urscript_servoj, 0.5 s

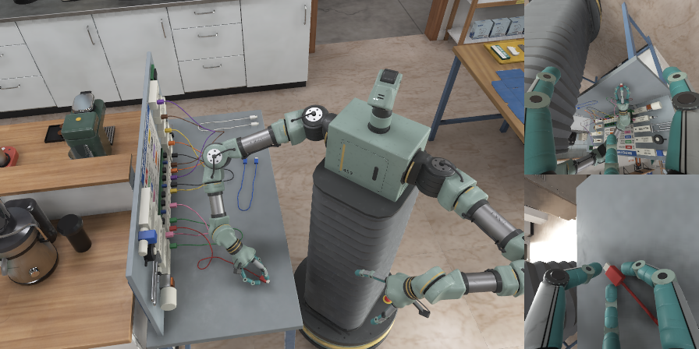R joints 73 46 -123 85 -39 38 -117, 434 -175 21, -6 70 -71, 6 -71 -70, 32, tips 0 -24 146, 21 12 146, -21 12 146. L joints 96 71 -97 122 -88 76 52, 383 231 286, -2 -53 -85, 88 39 -27, 142, tips 0 82 147, 71 -41 147, -71 -41 147. Torso joints 482. Base. Camera 1040 354 1491, -52 -43 -74, -61 79 -4
servoj([1.2738, 0.8053, -2.1457, 1.4891, -0.6752, 0.6615, -2.0482]) # right
rq_move(198) # right
set_thumb([0.000, -0.024, 0.146]) # right
set_index([0.021, 0.012, 0.146]) # right
set_middle([-0.021, 0.012, 0.146]) # right
servoj([1.6781, 1.2417, -1.7006, 2.1362, -1.5301, 1.3217, 0.9071]) # left
rq_move(0) # left
set_thumb([0.000, 0.082, 0.147]) # left
set_index([0.071, -0.041, 0.147]) # left
set_middle([-0.071, -0.041, 0.147]) # left
set_torso([0.482])
set_base([0.000, 0.000, 0.0000])

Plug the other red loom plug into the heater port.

servoj([1.2649, 0.8012, -2.1421, 1.4795, -0.6736, 0.6611, -2.0536]) # right
rq_move(212) # right
set_thumb([0.000, -0.017, 0.147]) # right
set_index([0.014, 0.009, 0.147]) # right
set_middle([-0.015, 0.009, 0.147]) # right
servoj([1.6781, 1.2406, -1.7007, 2.1342, -1.5295, 1.3222, 0.9060]) # left
set_base([0.000, 0.000, 0.0002])
